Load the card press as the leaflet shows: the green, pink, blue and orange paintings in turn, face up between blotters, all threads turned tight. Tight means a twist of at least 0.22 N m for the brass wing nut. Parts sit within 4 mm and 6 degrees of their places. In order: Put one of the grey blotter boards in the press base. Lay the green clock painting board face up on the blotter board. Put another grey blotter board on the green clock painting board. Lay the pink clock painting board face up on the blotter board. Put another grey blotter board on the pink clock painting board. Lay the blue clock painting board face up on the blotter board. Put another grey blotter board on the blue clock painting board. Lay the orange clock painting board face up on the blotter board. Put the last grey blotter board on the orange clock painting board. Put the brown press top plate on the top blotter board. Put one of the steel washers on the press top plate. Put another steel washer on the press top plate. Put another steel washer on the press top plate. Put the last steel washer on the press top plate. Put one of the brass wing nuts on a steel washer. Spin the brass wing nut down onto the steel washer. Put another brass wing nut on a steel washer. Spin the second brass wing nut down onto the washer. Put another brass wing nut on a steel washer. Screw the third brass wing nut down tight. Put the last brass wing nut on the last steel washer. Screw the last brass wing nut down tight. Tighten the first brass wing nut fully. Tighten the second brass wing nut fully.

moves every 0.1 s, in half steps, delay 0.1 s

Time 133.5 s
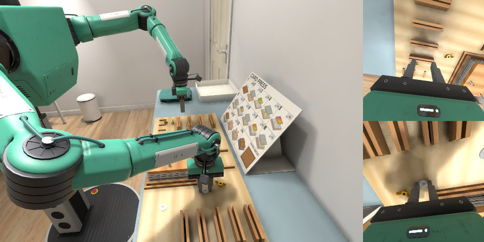C531 R510638357500600500400500497022e440552305 L493613465500600500504500400041e452509533

R496488500
R496464502
R496440504
R495414508
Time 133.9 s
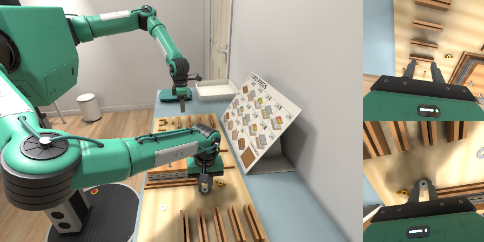C531 R510633357500600500400500497022e439549303 L494613465500600500504500400041e452509533

R491400513
R483406531
R471426549e512474503
R461452575e519486516
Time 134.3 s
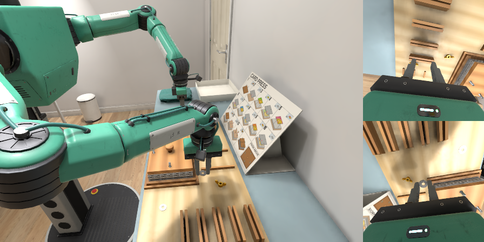C531 R507615362500600500400500497022e440542300 L494613465500600500504500400041e452509533

R449476592e523500528
R442492603e528512541
R439498609e530516547
R439500609
